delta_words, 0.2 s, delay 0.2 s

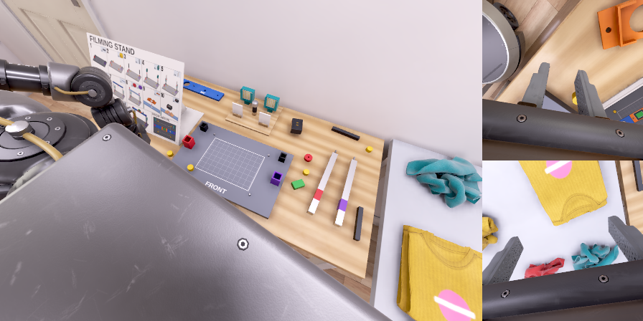R 560 319 0, 0 100 0, -81 0 59, 110. L -331 596 367, 0 100 0, -8 0 100, 34. Base. Camera 632, 0 86 51, 100 0 0

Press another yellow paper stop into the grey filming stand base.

R right 0 L right 21 up 2 away 17
